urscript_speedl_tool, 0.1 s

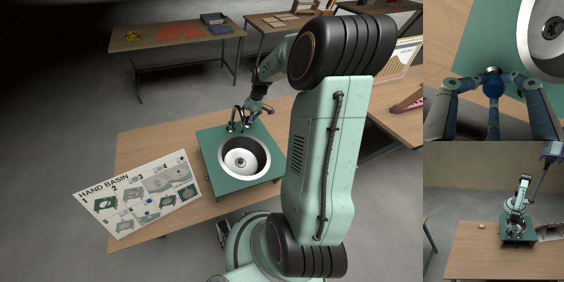R 202 562 524, 0 100 -1, -96 0 -28, 29, tips 0 -22 145, 20 11 146, -20 13 145. Base. Camera 785, 0 82 57, 100 0 0

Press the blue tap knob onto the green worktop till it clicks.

speedl(in_tool([-0.003, 0.009, 0.027, 0.00, 0.00, 0.00]), a=5)
rq_move(229)
set_thumb([0.000, 0.000, 0.000])
set_index([-0.009, 0.000, -0.012])
set_middle([0.000, 0.000, 0.000])
set_base([0.000, 0.000, 0.00])
